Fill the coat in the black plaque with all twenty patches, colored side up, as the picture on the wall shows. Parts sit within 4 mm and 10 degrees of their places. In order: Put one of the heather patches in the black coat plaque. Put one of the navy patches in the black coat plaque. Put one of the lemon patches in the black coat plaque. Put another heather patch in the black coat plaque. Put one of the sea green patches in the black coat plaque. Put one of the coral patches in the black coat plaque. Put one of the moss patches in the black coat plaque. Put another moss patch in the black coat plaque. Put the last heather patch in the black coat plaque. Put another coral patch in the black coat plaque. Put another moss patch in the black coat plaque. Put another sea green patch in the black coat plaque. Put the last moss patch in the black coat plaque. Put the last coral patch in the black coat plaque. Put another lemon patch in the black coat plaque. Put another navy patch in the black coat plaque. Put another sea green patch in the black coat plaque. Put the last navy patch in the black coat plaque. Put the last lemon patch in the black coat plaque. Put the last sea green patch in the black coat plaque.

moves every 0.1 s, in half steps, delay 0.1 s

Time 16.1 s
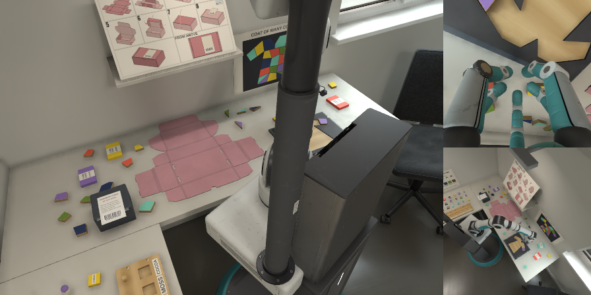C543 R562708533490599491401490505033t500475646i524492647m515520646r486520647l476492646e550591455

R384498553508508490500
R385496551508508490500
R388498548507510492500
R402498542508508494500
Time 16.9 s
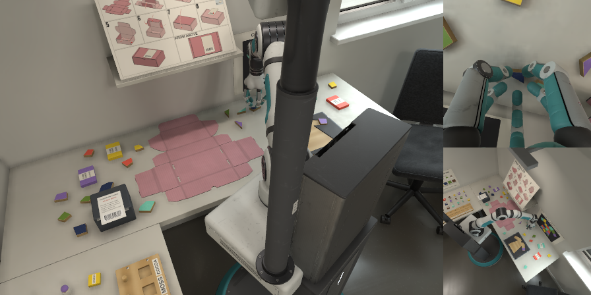C543 R525711550500600499401500514034t500475646i524492647m515520647r486520647l476492647e531598462

hold
hold
hold
hold
hold
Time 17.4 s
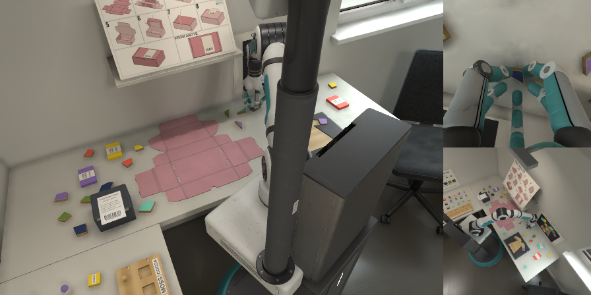C543 R525711550500600500401500514034t500475646i524492647m515520647r486520647l476492647e531598462

hold
R503498499
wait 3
R501512496
R501528496
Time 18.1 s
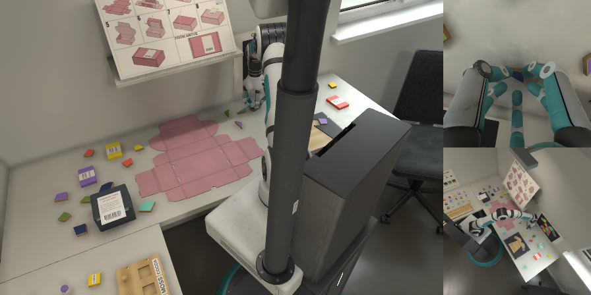C543 R525712550499600500401500514034t500475646i524492647m515520647r486520647l476492647e531599462

R501530498
R501520498
R499510497
hold
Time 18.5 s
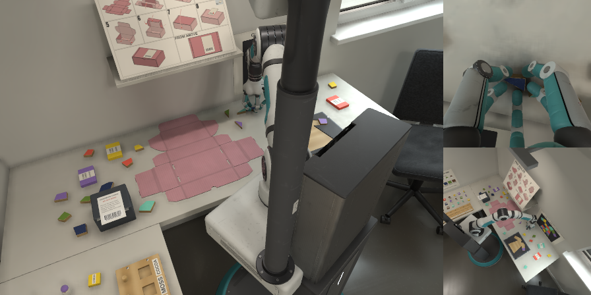C543 R525718550500600499401500514034t500475646i524492647m515520647r486520647l476492647e531601464

hold
Rt500501501i498501500m498498500r501498500l502501500
Rt500504501i494502500m496496500r503495500l505502500
Rt500505500
Rt500506500i494502500m496495500r504495500l505502500
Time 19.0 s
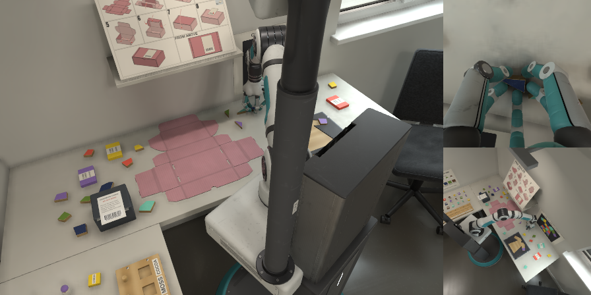C543 R525718550500600499401500514029t500477647i521493647m513518647r487518647l479493647e531601464

Rt500506499i494502499m497495499r504495499l506502499
Rt500501499i494502499m500499499r503497499l501500499
Rt500502499i498500499m498498499r502498499l502500499
Rt500505498i495502497m495494497r504494497l507501497
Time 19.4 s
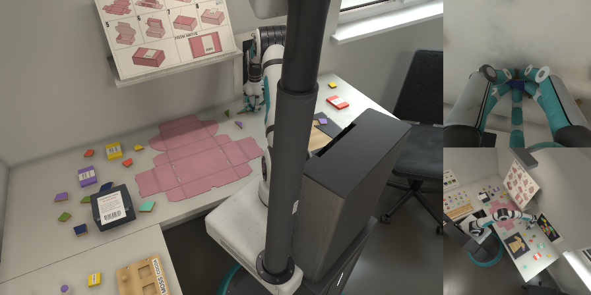C543 R525718550499600500401500514023t500480647i517494647m512516647r489515648l480494647e531601464

R501496498t500506498
R501486498
R501474498r505496497
R501462496r506497497l506499497
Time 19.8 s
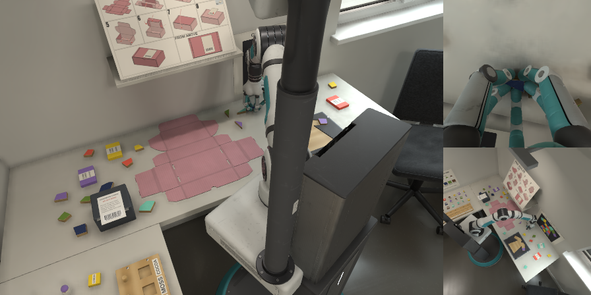C543 R525716550499600500401500514021t500481647i516494647m511515647r488513647l481496647e531600463

R501458496i496503498
R501470498
R501488498l506498498
hold
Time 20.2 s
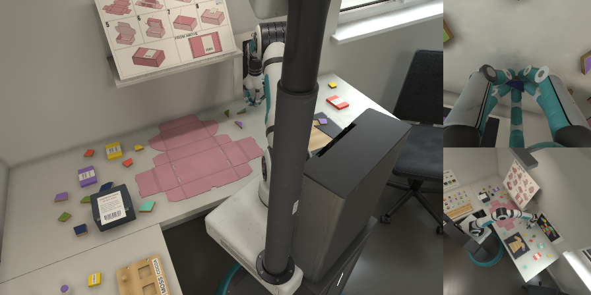C543 R525710550500600500401500514021t500481647i516494647m511515647r489513647l481496646e531597461

hold
R508498488501502498500
R520498477
R538496460502506501500
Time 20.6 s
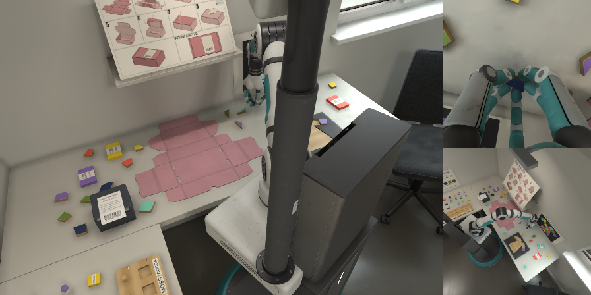C543 R527710548500600500401500515021t500481647i516494647m511515647r489513647l481496647e532596460

R556498445502508501500
R574498427500510500500i496504498m495496497r507498497l507497498
R587498415498512499500
R593498408500512500500
